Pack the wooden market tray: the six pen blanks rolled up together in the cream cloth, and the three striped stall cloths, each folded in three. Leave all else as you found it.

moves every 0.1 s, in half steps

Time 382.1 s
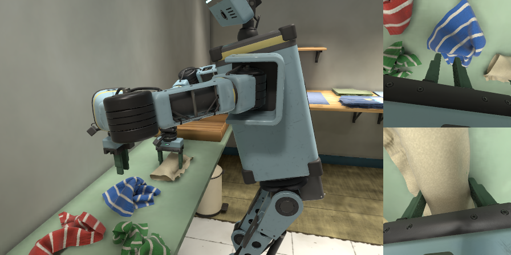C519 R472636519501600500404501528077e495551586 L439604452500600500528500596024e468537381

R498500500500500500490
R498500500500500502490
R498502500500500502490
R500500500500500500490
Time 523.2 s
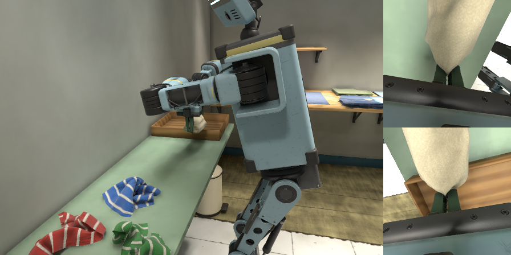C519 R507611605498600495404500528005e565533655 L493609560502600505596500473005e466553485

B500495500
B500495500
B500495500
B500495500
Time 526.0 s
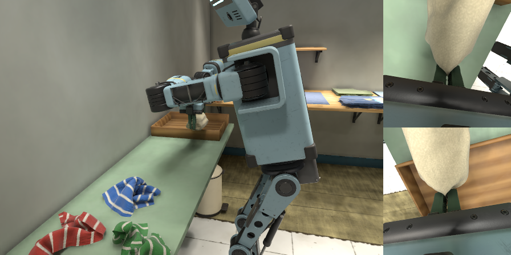C519 R510610615498600495404500528005e568533665 L496609571502600505596500473005e469553495

B500498500
hold
B500498500
B500497500
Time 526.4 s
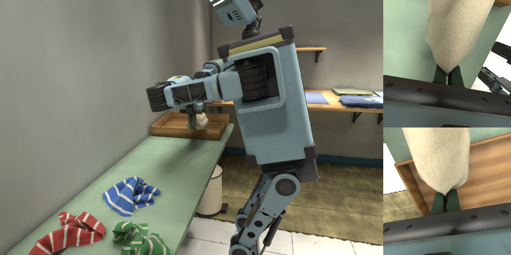C519 R510611615498600495404500528005e568533666 L497609571502600505596500473005e470553496

B500497500
B500497500
B500496500
B500496500
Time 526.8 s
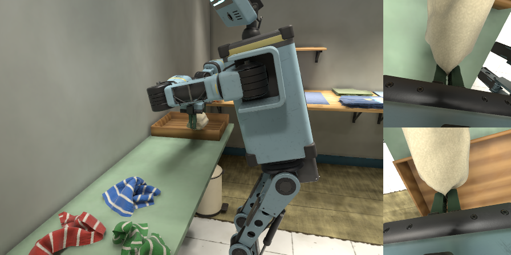C519 R511611617498600495404500528005e568533667 L497609573502600505596500473005e470553498

B500496500
B500495500
B500495500
B500495500
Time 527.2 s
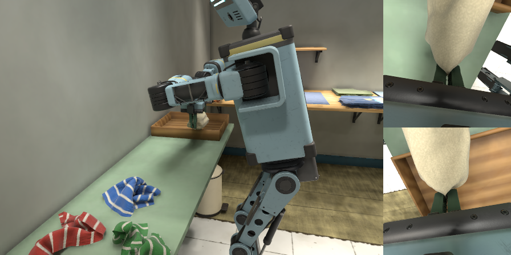C519 R511611619498600495404500528005e569533669 L498609575502600505596500473005e471553500

B500495500
B500495500
B500495501
B500495501
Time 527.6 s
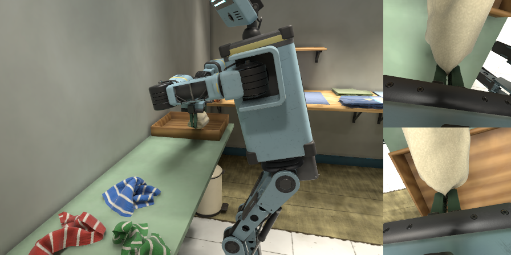C519 R512611621498600495404500527005e569533671 L498609577502600505596500473005e471553502

B500495500
B500495499
B500494500
B500494500
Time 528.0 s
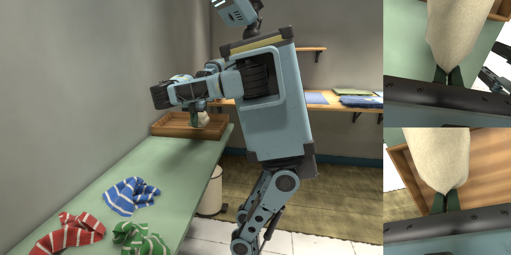C519 R513611623498600495404500527005e570533673 L499609579502600505596500473005e472553504

B500495500
B500495500
B500495500
B500496500
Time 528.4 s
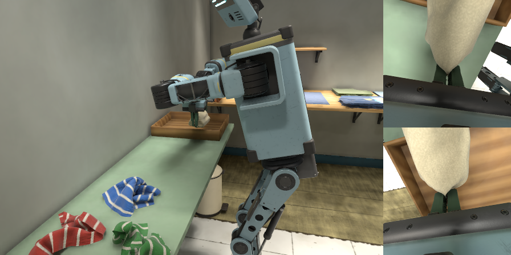C519 R513611625498600495404500527005e571533676 L500609581502600505596500473005e473553506

B500496500
B500496500
B500496500
B500496500
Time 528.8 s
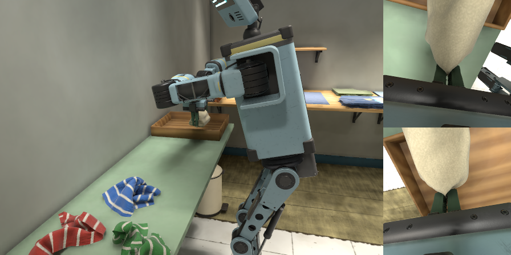C519 R514611627498600495404500527005e571533677 L500609583502600505596500473005e473553508

B500496500
B501497500
B501498500
B500498500
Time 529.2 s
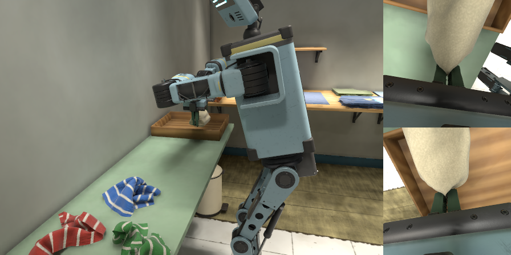C519 R514611629498600495404500527005e571533679 L500609585502600505596500473005e473553509

B499498500
hold
B500499500
hold
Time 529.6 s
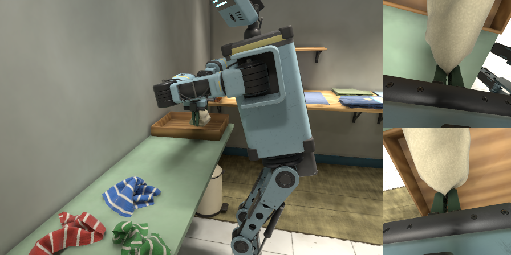C519 R515610629498600495404499527005e572533679 L501609585502600505596500473005e474553510

hold
B500499500
hold
hold
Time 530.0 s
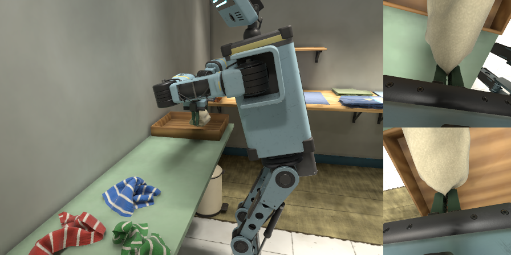C519 R514611629498600495404500527005e572533680 L501609585502600505596500473005e474553510

B500499500
B500498501
B500498501
B500497500
